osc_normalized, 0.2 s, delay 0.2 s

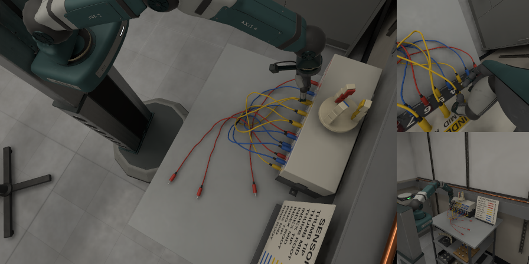R 732 107 147, 30 -55 -78, -1 81 -58, 10, tips 18 29 106, 17 65 108, 7 44 74. Base. Camera 642 -305 945, -22 25 -94, 94 33 -13

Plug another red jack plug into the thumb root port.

[-0.223, -0.135, 0.043, 0.034, -0.054, -0.125, 0.80, 0.000, 0.000, 0.000, 0.000, 0.000, 0.000, 0.000, 0.000, 0.000, 0.000, 0.000, 0.000]
